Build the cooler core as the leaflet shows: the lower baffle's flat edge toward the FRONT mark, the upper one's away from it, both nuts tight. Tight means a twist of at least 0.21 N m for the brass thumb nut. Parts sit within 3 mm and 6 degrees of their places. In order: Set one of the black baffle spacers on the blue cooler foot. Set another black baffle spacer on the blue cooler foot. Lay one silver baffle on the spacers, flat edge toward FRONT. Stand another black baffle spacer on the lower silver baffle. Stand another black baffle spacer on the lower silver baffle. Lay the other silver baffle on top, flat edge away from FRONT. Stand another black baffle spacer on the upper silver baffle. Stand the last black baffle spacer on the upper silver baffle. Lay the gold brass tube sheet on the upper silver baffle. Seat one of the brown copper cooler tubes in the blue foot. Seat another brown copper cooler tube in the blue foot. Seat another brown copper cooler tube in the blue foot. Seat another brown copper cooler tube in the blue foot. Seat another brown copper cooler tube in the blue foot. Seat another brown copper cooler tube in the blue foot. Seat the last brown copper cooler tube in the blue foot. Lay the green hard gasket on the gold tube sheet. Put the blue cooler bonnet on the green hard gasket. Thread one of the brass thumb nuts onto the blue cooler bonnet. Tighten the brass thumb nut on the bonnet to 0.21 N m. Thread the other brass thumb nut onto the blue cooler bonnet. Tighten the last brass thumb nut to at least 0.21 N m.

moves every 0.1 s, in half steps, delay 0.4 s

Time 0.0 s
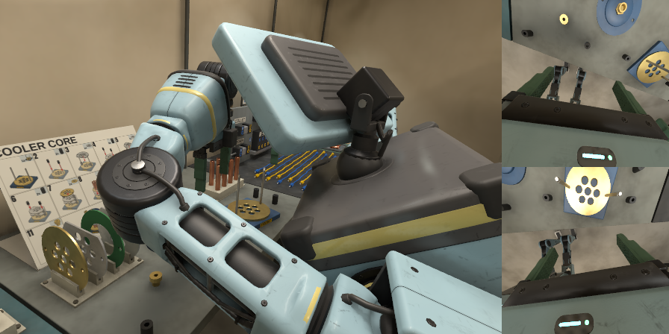C519 R528567466500600500532500595110e602520485 L484564407500600501532499595110e469543339

hold
R500496500 L500496500
R500486500e503486499 L500486500e503486499
R503472499e503472497 L502472501e504472500
R503460499e503460497 L503460499e507460499
R500452500501500503500e504454495 L501450498501500503500e509454499
R500446500e505448493 L500444500e511450500
R500446500e503446493 L502446501e511450500
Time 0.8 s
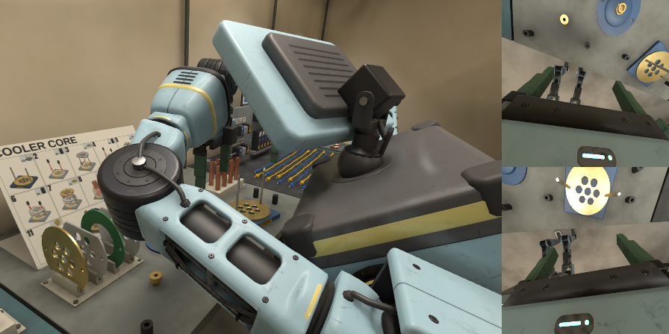C519 R528564466500600500532500595110e602519485 L484562407500600501532499595110e470542339

R500452500e503448493 L500452500e510452498
R500462500e504454495 L501462498e508460497
R502460501e504454495 L501460498e510460498
R502460501e506452496 L500458500e512458498
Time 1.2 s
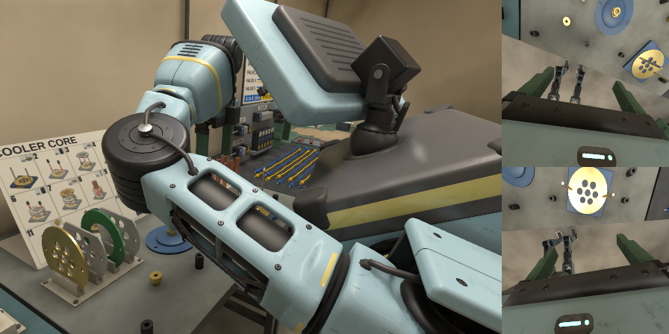C519 R528553466499600500532500595110e603509483 L485550407499600501532499595110e472532339

R501456498e505448493 L502456501e513456499
R501460498e505448493 L502460501499500502500e514458497
R500462500502500501500e507450494 L501462498e514460497
R502460501e508448492 L500460500e517460496
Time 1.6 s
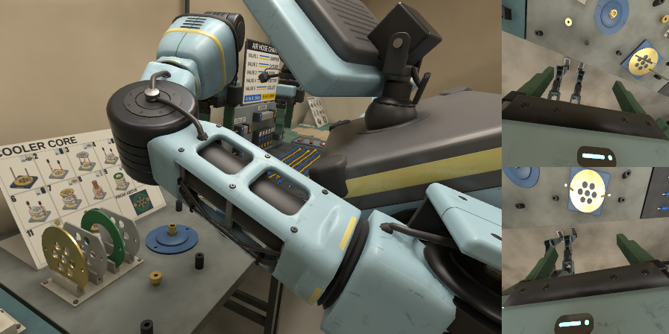C519 R528544466499600500532500595110e604498482 L485541407499600501532499595110e474522338

R500460500499500502500e506446492 L500460500e519462497
R500462500e504446491 L500462500e523462497
R500468500e499446491 L500468500e526466495
R497478501499500497500e496446490 L497480501501500498500e528470494
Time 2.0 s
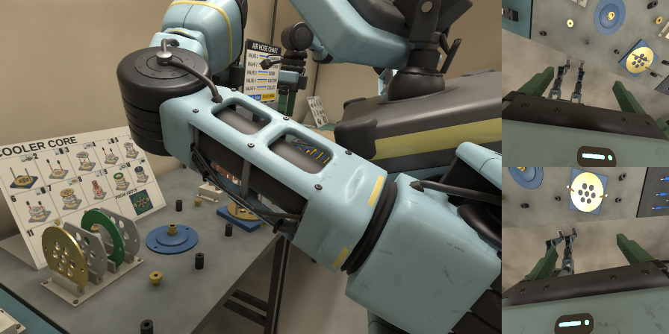C519 R528535466498600501532500595110e605487481 L485532406498600501532499595110e477513338

R495490502e490460492 L495492502500500496500e521482496
R493502501499500497500e488486497 L493506501
hold
hold
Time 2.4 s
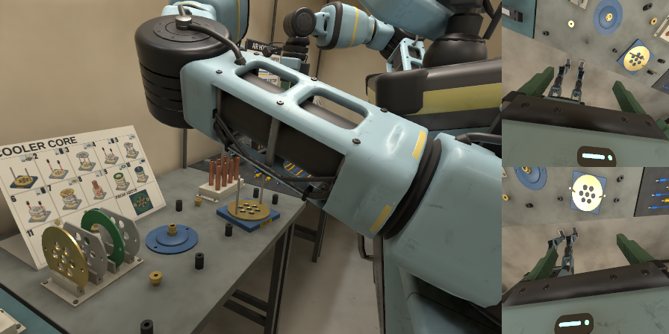C519 R529527466498600500533500595110e606475479 L485524406499600501532499595110e482504337

R503492499
hold
hold
B500497499
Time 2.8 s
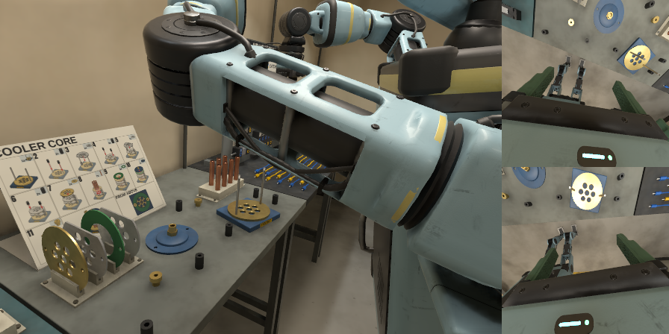C519 R527527466500600499533500595110e603470478 L484525407501600501532499595110e485503337

B499492497
B498488496
R505500504500500500500 B497483494
B496479493
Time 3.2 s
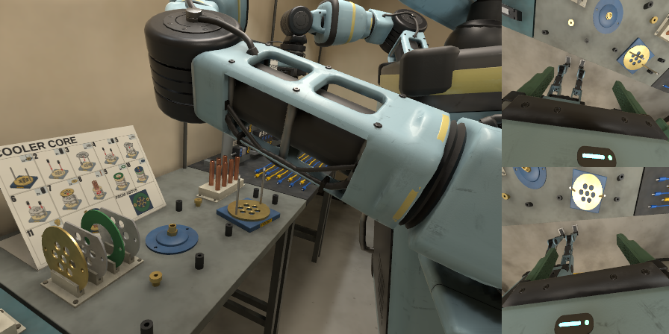C519 R528527466500600500533500595110e604470478 L485524407500600501532499595110e485503337

B495475492
B495472490
B495469489
B494466488
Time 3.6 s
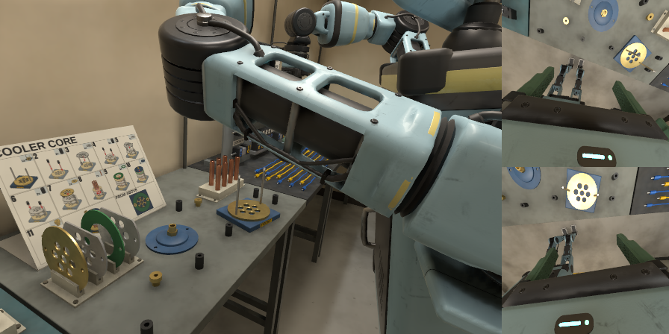C519 R532527472500600500534500594110e608470482 L488524413501600501534499594110e487503342

B494464488
B494463487
B493463487
B493463487
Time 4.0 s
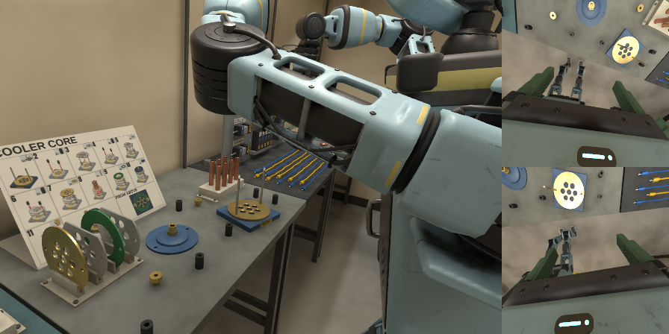C519 R542527485500600500537500593110e617470491 L496524427501600501537499593110e493503355

B494463488
B494464488
L499500502 B494466488
B494468489
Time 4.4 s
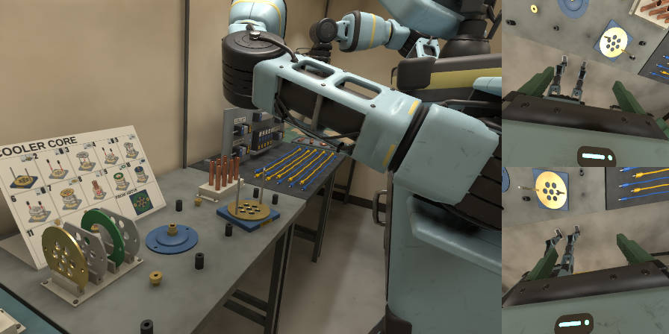C519 R555527501500600500540500591110e631470504 L507524445501600501540499592110e501503373

B495471490
B496475491
B496478492
B497482494
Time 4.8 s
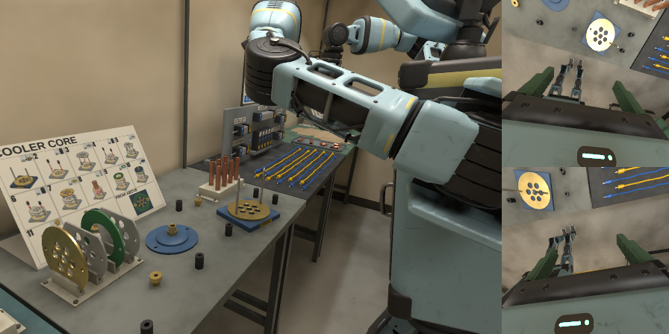C519 R569527515500600500544500590110e644470515 L519524461501600501544499590110e509503389

B498486495
B498491497
hold
hold
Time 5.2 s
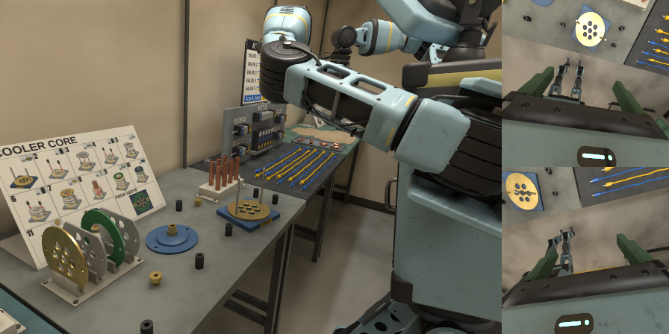C519 R578527525500600500546500589110e654470524 L527524472500600501546499589110e516503401

hold
hold
hold
hold
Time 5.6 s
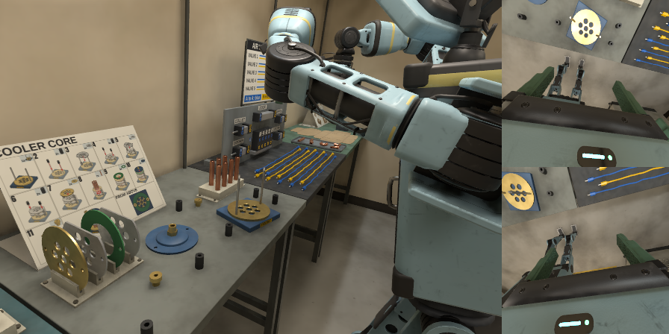C519 R581527527500600500547500588110e658470527 L530524475500600501546499589110e519503406

hold
hold
L498486499500500500460e503482497
L498470499502502501460e506464492
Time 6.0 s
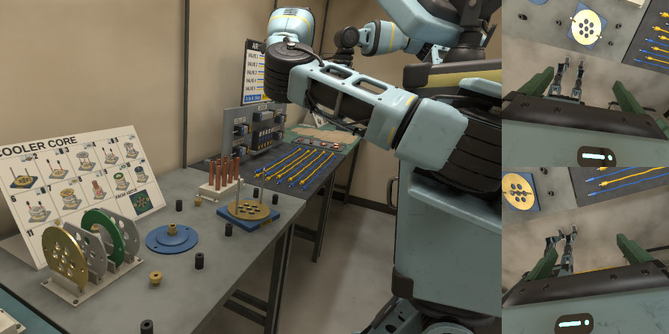C519 R581527527500600500547500588110e658470526 L529524475501600501546499589110e519503406

L490462494506510502460e498458478
L480470485509520504460e486466462
L473510480515526506461e464488446
L470548479517530505500e452506433
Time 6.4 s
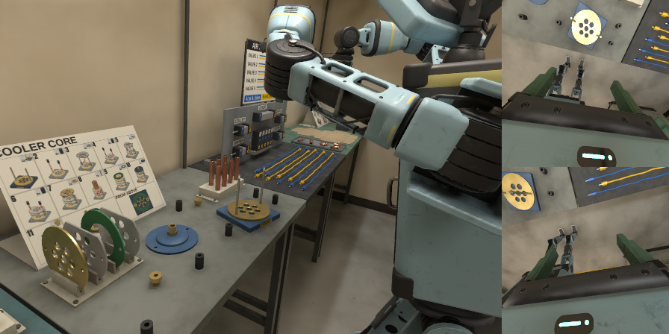C519 R581527527500600500547500588110e658470526 L529522475501600501547499588094e519501405

L466572477516532504500e447524429
L470574479517532505500e451538434
L471580477517532505500
L471574477517532507500
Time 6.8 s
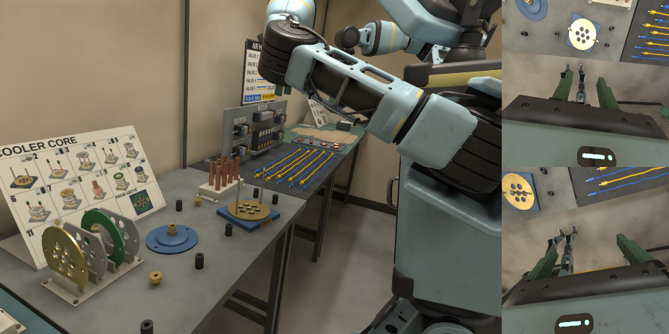C519 R581527527500600500547500588110e658470526 L525521472497599510560494580037e516494398

L471576477517532507500e467572443
L472578480517532505500
L472576480517530505500
L471576477515530506500
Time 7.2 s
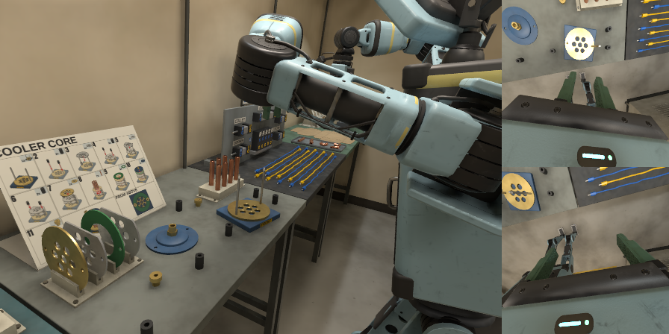C519 R581527527500600500547500588110e658471527 L518537467497597523578487562034e505503383

L472576478515532506500
L472574478517532505500
L473576476517532505500
L471576475517530507500
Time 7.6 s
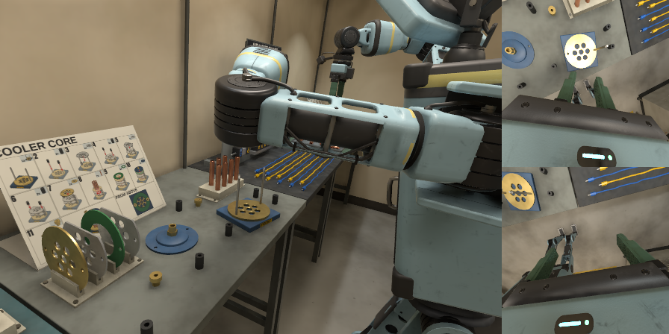C519 R581527527500600500547500588110e658470526 L512554462500593536590485540034e499518370

L472574478517530507500e506548444
L472574478517532507500e510544450
L473574476517532505500e512544455
L473576476517532505500
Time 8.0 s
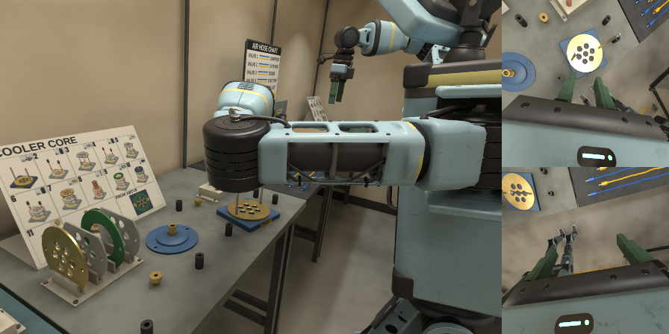C519 R581527527500600500547500588110e658470527 L505570457505588547598486515034e497532357

L473578476517532507500
L473574476517530507500
L476578479517530507500
L481578483515528506500
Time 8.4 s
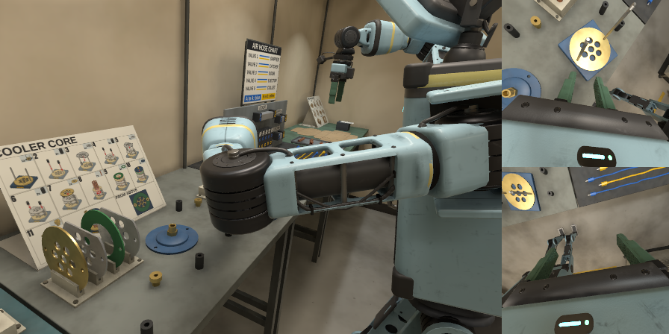C519 R581527527500600500547500588110e658470526 L499586452513582556599490490034e499542346

L490562494511518505500
L495540502506508502500
L500520504
hold
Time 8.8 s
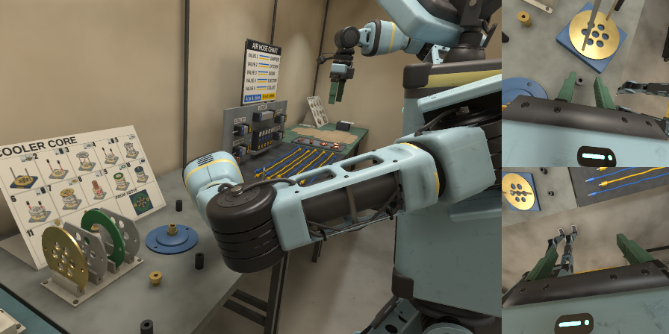C519 R581527527500600500547500588110e658470526 L494603448523576561595498467034e503552341

hold
hold
L503520508
L508540518
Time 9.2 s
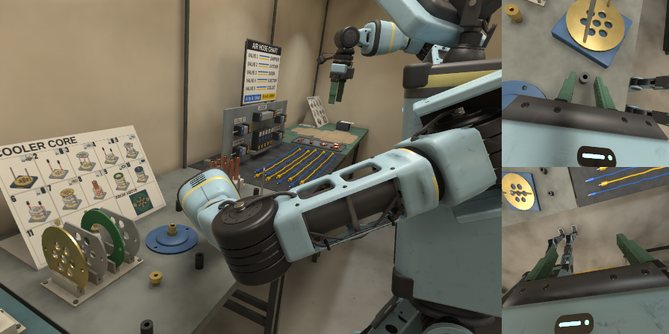C519 R581527527500600500547500588110e658470526 L493611448526574563592500462034e505558342

L509548519
L507540516e504512521
L504526510
hold
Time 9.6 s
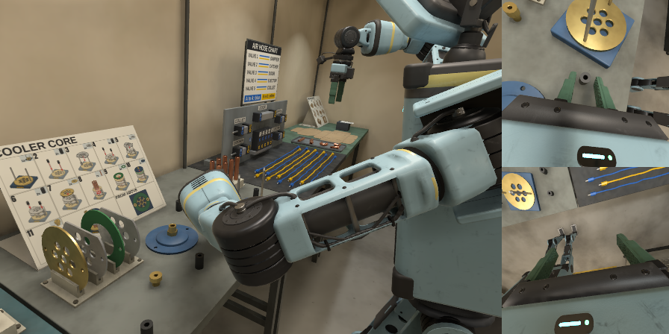C519 R581527527500600500547500588110e658470526 L493614449526574562592500462034e506559343

hold
hold
L500500500500500500477
hold
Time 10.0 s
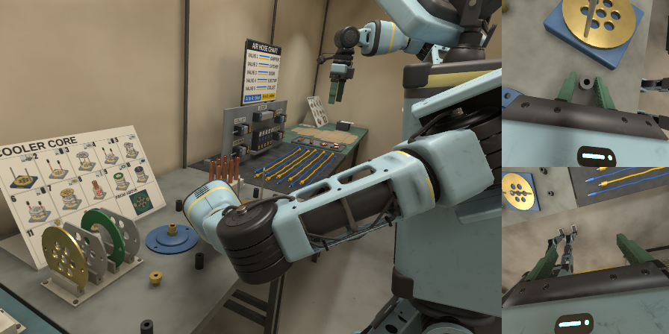C519 R581527527500600500547500588110e658470526 L495621452526574562592500462034e507562347

hold
hold
hold
hold
L500492500
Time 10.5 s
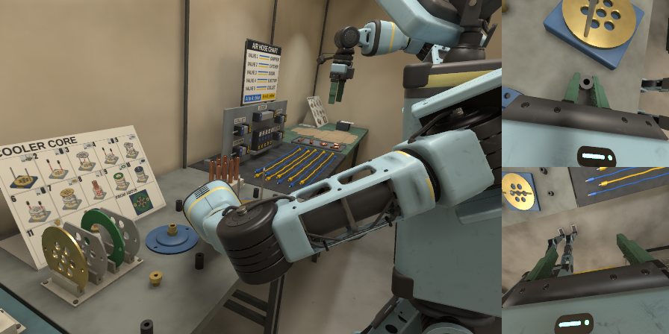C519 R581527527500600500547500588110e658470526 L495621452526574562592500462020e507562347

L500476500
L498450499
L498422499
L501404503
L506394507500498500500
L509392515e481448499
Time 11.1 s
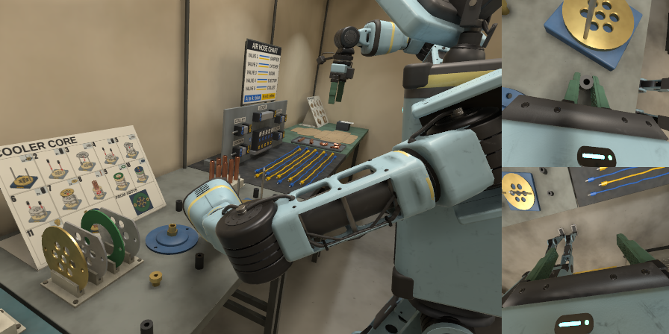C519 R581527527500600500547500588110e658470526 L495619452526574563592500462020e507561347

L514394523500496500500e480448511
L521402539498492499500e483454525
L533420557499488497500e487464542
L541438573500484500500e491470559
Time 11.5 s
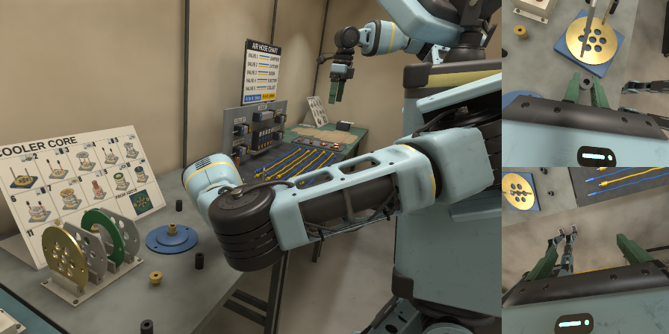C519 R581527527500600500547500588110e658470526 L495599452525574563593501463020e503553344

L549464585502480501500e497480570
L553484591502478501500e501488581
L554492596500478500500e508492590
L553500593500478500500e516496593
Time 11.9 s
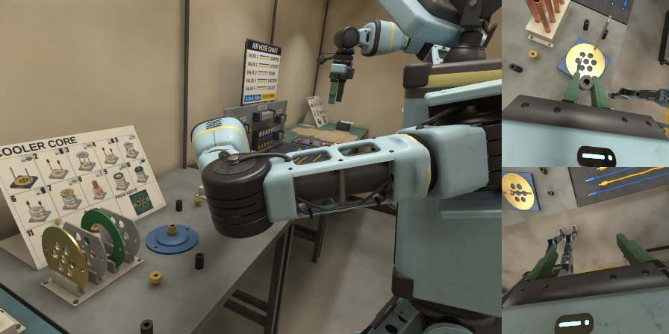C519 R581527527500600500547500588110e658470526 L500578460522574564595500468021e499543349

L551502590502480501500e524498590
L539512568500484500500e523504570
L521522539500490500500e516510539
L507524514
